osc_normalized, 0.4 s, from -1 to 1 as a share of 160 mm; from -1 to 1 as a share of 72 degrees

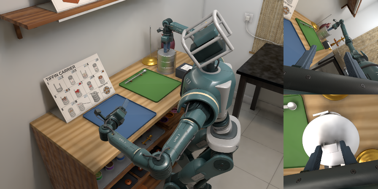R 390 -641 178, 0 0 -100, -25 -97 0, 44. L 429 194 245, 3 -100 0, -70 -2 71, 68. Base. Camera -11 1172 1050, 26 -78 -57, -95 -30 -3

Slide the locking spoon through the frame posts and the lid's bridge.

[0.208, 0.149, 0.182, -0.027, 0.017, 0.234, 0.54, 0.000, 0.000, 0.000, 0.000, 0.000, 0.000, -0.23, 0.000, 0.000, 0.000]
